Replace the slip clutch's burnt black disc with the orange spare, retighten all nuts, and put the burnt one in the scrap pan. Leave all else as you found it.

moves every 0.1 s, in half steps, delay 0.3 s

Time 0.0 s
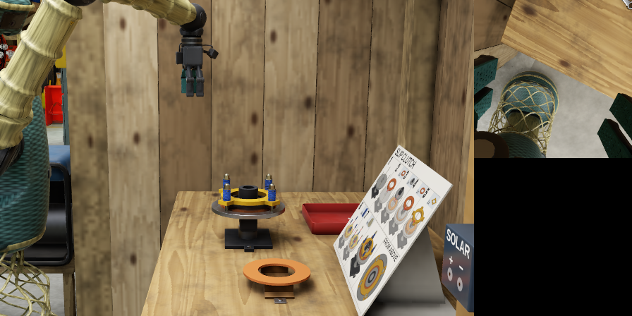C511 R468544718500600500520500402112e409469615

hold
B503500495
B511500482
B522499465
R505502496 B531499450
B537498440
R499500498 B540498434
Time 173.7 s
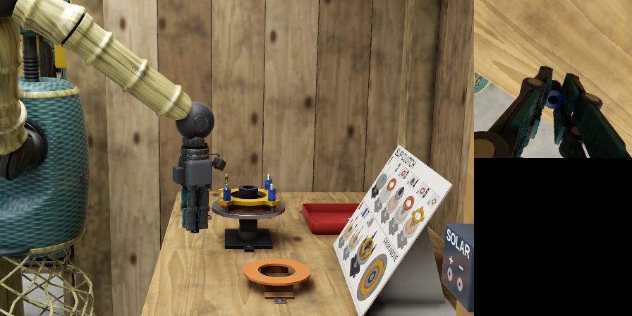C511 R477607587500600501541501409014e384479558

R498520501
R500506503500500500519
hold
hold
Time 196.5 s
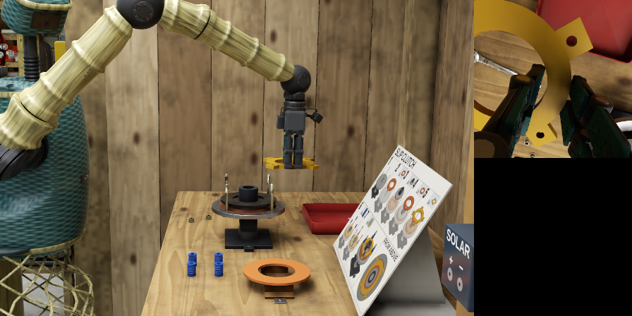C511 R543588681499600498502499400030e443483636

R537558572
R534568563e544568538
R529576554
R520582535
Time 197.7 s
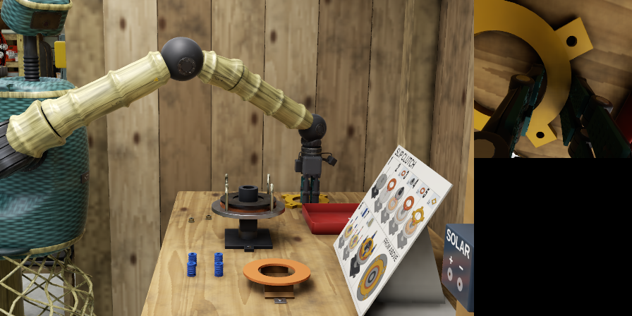C511 R560625712500600500502500400030e464515660

hold
hold
R500474497500500500494
R498446491
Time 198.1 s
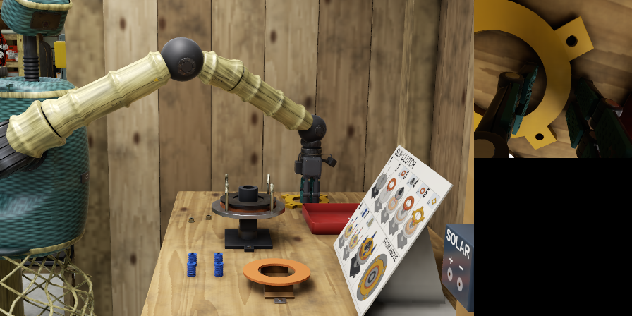C511 R560626712500600500502500400044e464515661

R486422472500500497500e474444467
R474414449502500493500
R465414427503500492500
R457422415503500492500
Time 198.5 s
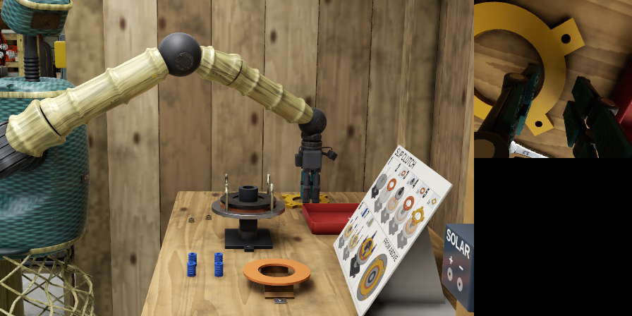C511 R559618710500600500502500400038e463512660

R455432409503500492500
R454438405505500490500
R451442402505500490500e431432412
R450444400505500490500e429440410
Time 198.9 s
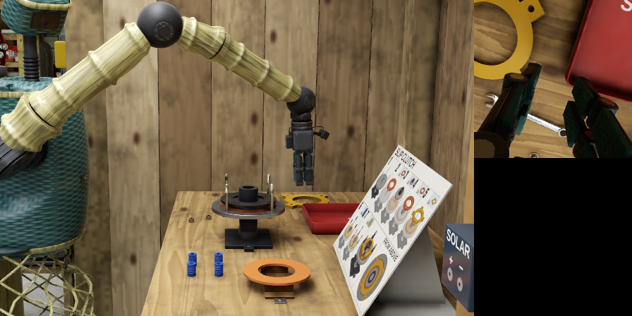C511 R551601694508600502502502400038e452493646

R451450399505500490500e426446413
R450452398504500489500e423452413
R450456398502500490500e422460414
R450460398502500490500
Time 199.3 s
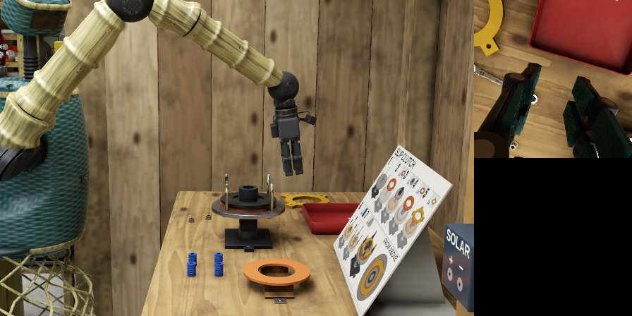C511 R541589673516599506503506400038e437478628

R450464398505500490500
R447466395505500490500
R446470390504500489500
R447474392504500489500e411494411
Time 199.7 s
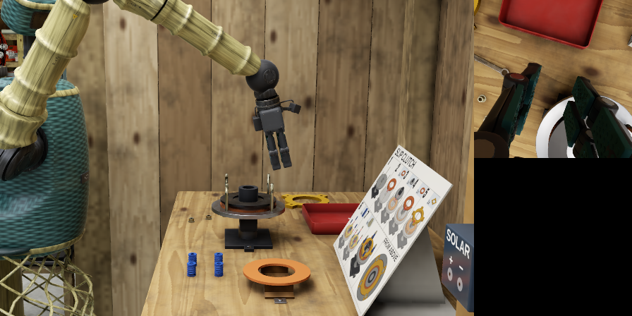C511 R530580651524597509503509400038e419469609

R450486395504500489500e415504410
R454502402504500489500e424510420
R469522434502502493500e458510449
R484534469e491508478
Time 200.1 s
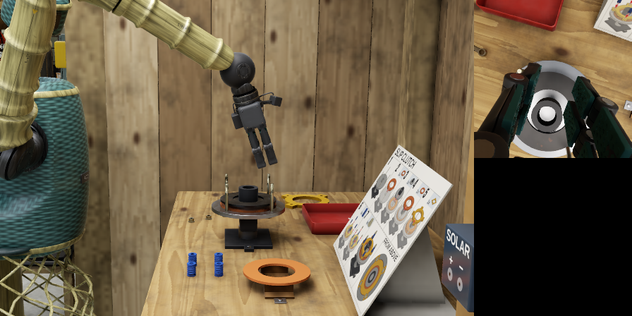C511 R518574628533594513504512401038e400465590

R496528493e506504498
Re504500505
R498498501500500500500
hold
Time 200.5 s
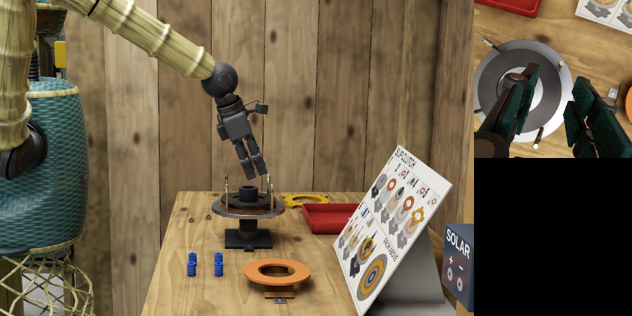C511 R512579616537592514504514401038e390468577

R501504502
R501524502
R498544501500498500500
R498554501
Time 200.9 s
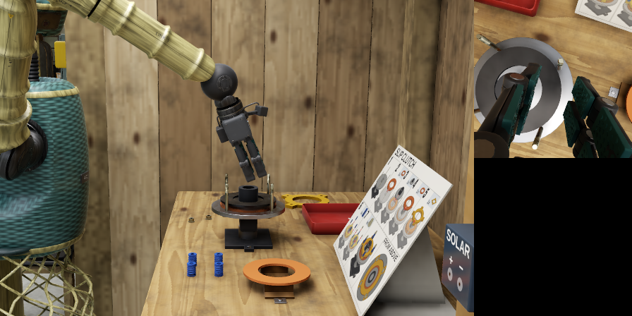C511 R512579615537592514504514401038e390468577

R500554500
R500542500
R498534501
R498528501
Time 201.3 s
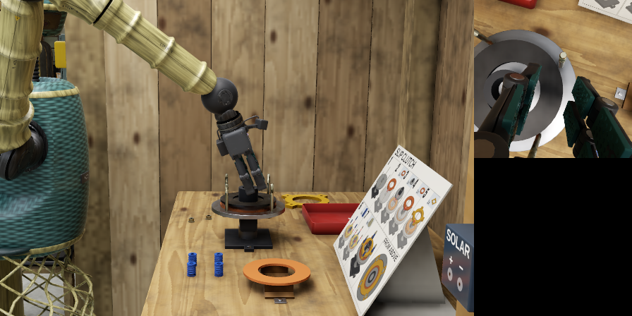C511 R512589616537592515505514401038e394469578

R500526500
R500516500
hold
R500500500500500500462
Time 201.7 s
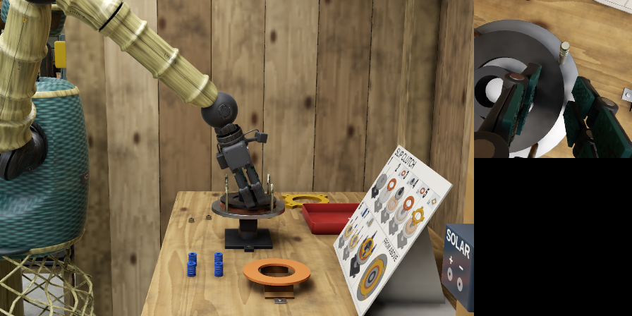C511 R512596616537592515505514401038e399471579

hold
hold
hold
hold
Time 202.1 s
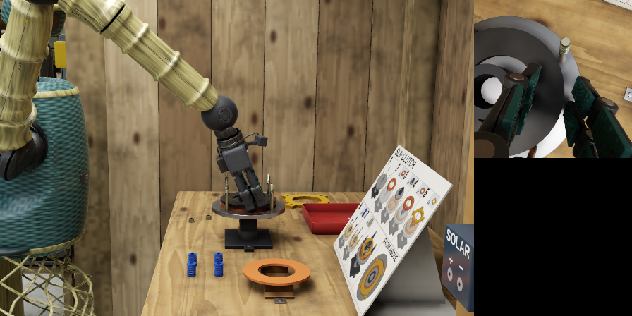C511 R512597616537592515505514401034e400471579

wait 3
Re499504493
Re497516473
Re496526456
Re495532449
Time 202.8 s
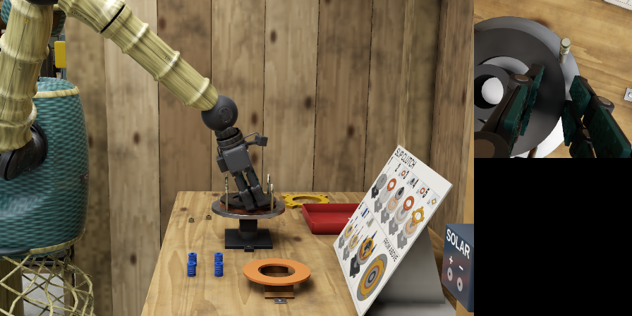C511 R512597616537592515505514401032e400471579

Re495536446
Re495540446
Re495544443
Re496548445
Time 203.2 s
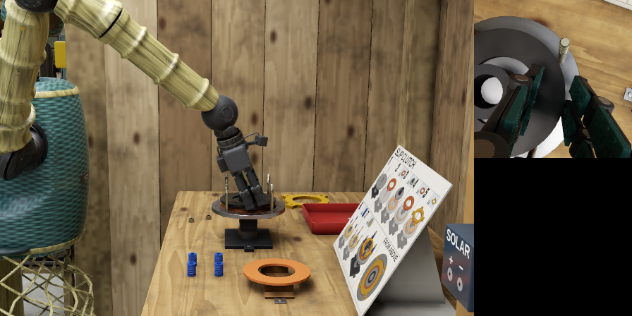C511 R512597615536592515505514401032e399476571

Re498552443
Re498556443
R501500502e499558445
Re499560448
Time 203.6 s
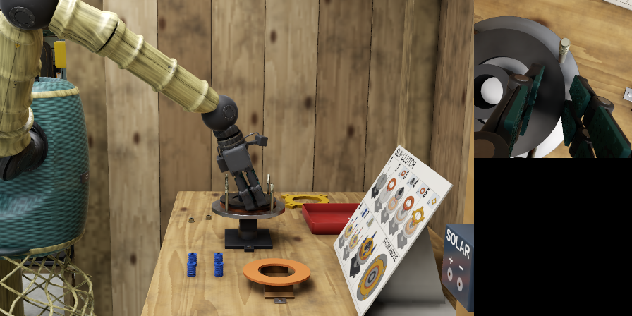C511 R512597615536592515505514401032e398485559

Re500564449
R500498500e502562453
R500482500e495538470
R501464502e489510488
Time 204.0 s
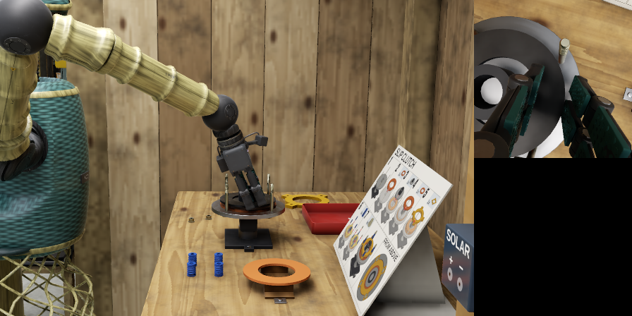C511 R512598615536592515505514401032e398497547

R498454504e487494498
R498452504e487488501
R500454500e487488501
R500456500e489490502
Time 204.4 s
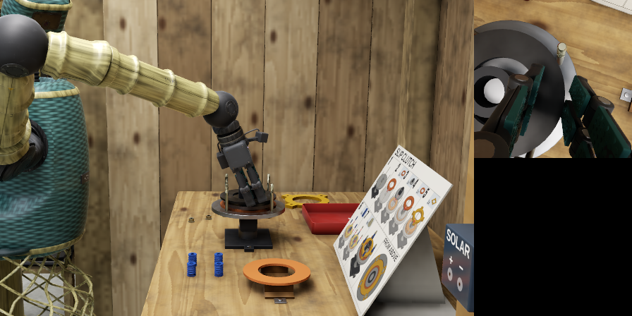C511 R512594615537592515505514401032e397506541

R496454511e490486506
R493450525e492480512
R482460556499500498500e500468524
R471478585e512460538
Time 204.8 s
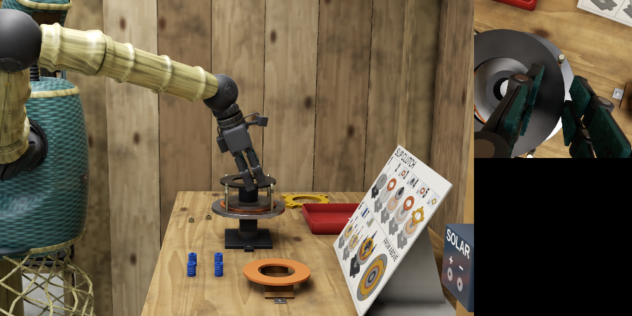C511 R512584615537592515505514401032e395503541

R465494600e520454547
R464504601498500501500e525456550
R465514600e529460554
R465522600500500500500e533462559
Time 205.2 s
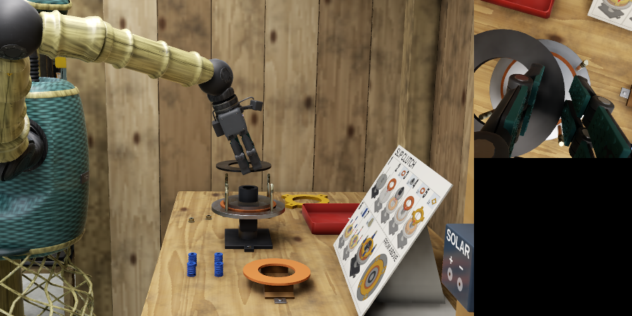C511 R509577626537592514505513401032e395497547

R465526600e534462563
R464530598e537462569
R465534597e541466573
R467540596500500500500e543468579
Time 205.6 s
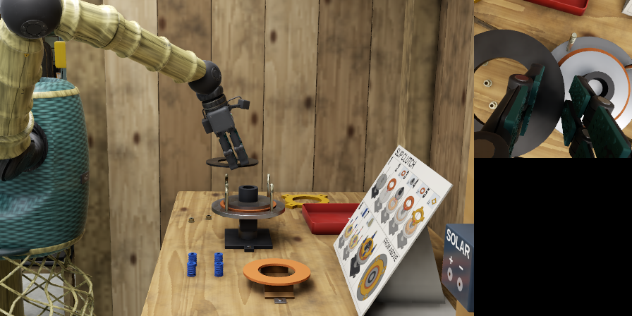C511 R501579648537592513505512401032e401487559

R467546593e546470585
R467550590498498501500e545474591
R469556583e548480594
R472564580e549486598
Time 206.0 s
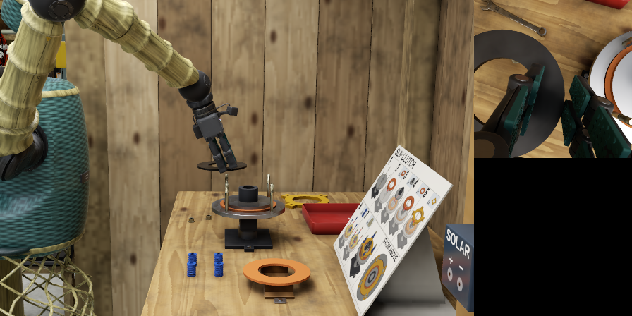C511 R494587669538592512504511401032e409478576

R476574572e550492600
R476582564e553502600
R483586547e554512588
R490584531e553522573
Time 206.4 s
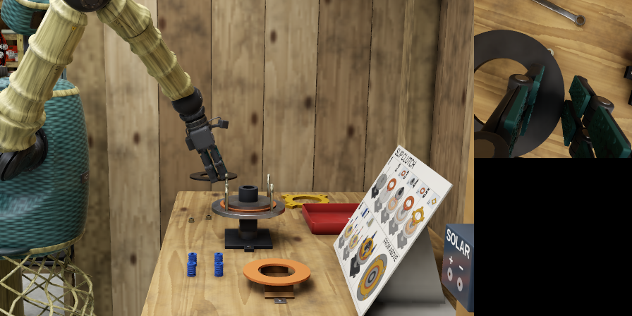C511 R488599687537592511505510401032e420473597

R495570515e534514563
R497548505e520508547
R497522500
R500508497500500500512
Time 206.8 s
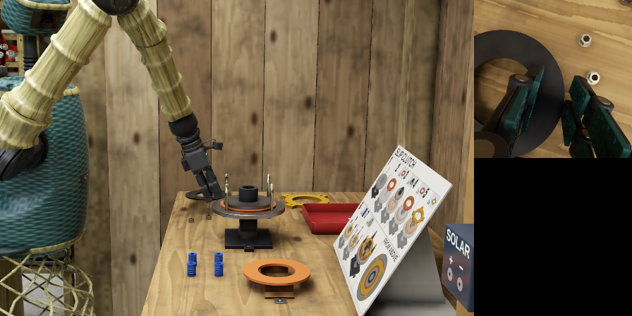C511 R484617698537592511505510401032e431475617

R500506497
hold
hold
hold
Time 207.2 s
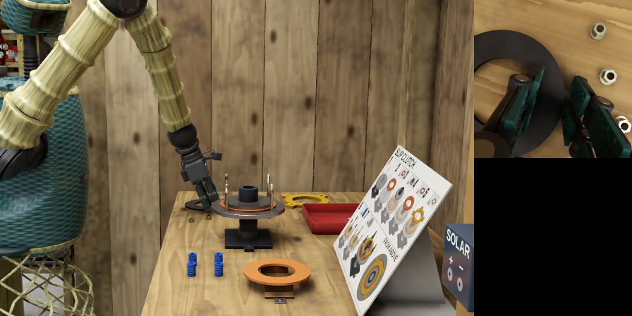C511 R483623699537592511505510401033e434476623

hold
R500476500
R500448497500500500503
R504416489e448470447
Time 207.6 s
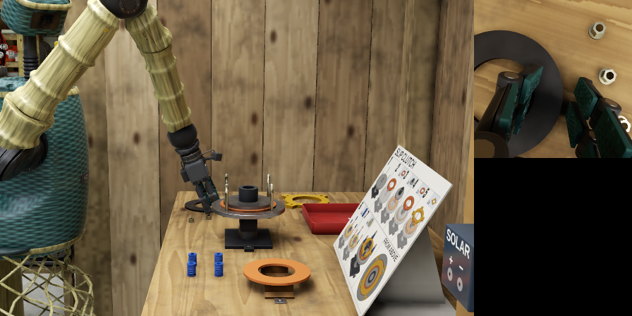C511 R483623699537592511505510401043e434476623

R507396481e441476418
R511388464e440484398
R516394449e440496390
R521402431e442508383
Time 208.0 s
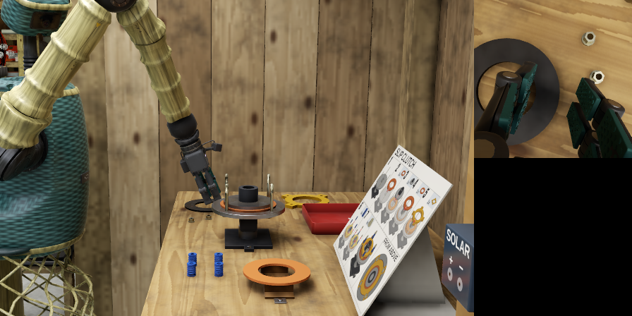C511 R484613698537592511505510401047e427472618

R525416414e444520382
R530432401e448528386
R532446394500502500500e450536392
R534460387e453540398
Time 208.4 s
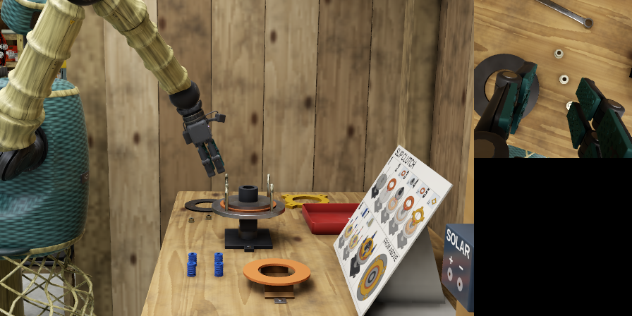C511 R486591687537592511505510401047e414470595

R533470383500500500500e455544404
R534482382500500500500e459548411
R536490380e461550420
R536496380e465552427
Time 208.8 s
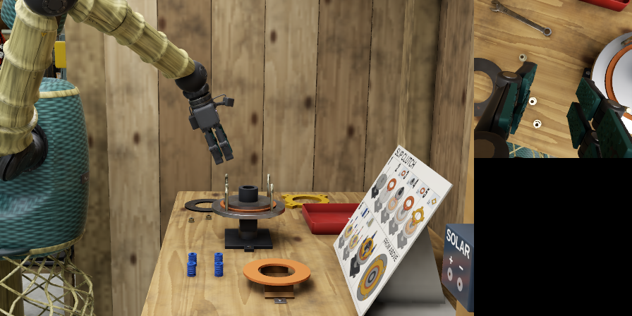C511 R493578665537592512505511401047e403478571

R534502382e466552431
R534508382500500500500e469552437
R536512380e471554443
R533518380500502500500e475554447
